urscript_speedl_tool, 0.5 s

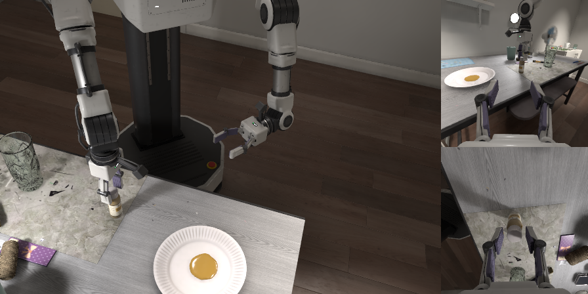R -220 837 657, 0 100 0, -35 0 -94, 43. L 69 823 825, -78 0 -62, -62 -1 78, 62. Camera 939, 5 71 71, 100 -7 0

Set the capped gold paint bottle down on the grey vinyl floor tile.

speedl(in_tool([-0.034, -0.031, -0.116, 0.00, 0.00, 0.00]), a=5) # right
rq_move(140) # right
speedl(in_tool([0.000, 0.000, 0.001, 0.00, 0.00, 0.00]), a=5) # left
rq_move(91) # left
